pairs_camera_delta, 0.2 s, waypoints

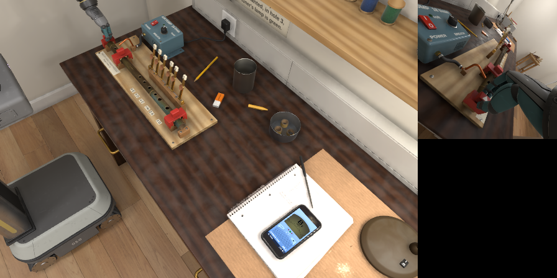R -395 -399 1253, 0 54 84, 59 68 -44, 11, tips 12 25 105, 18 48 105, 4 49 105. Base. Camera 884, 0 -56 -83

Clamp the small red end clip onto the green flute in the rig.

position x=+0 y=-1 z=-2 rotation rx=+0.1 ry=+0.0 rz=-0.1 grip=-11 thumb thumb_x=+0 thumb_y=-1 thumb_z=+0 index index_x=+0 index_y=-1 index_z=+0 middle middle_x=+0 middle_y=-1 middle_z=+0 | base forward=+0 left=+0 turn_left=+0.0
